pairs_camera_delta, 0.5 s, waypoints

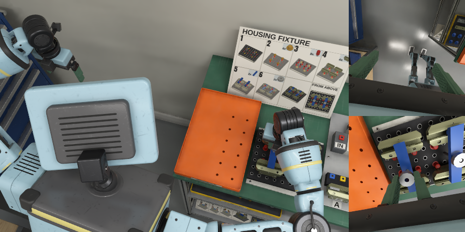R 356 108 1221, 8 44 89, 93 27 -23, 28. L -361 -141 1151, 8 45 89, 93 28 -22, 110. Base. Camera 1294, -8 -45 -89

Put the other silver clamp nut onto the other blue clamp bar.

R: position x=+1 y=+4 z=+9 rotation rx=-0.1 ry=+0.0 rz=-0.2 grip=-28 | L: position x=+0 y=+0 z=+1 rotation rx=-0.1 ry=+0.0 rz=+0.0 | base forward=+0 left=+0 turn_left=+0.0
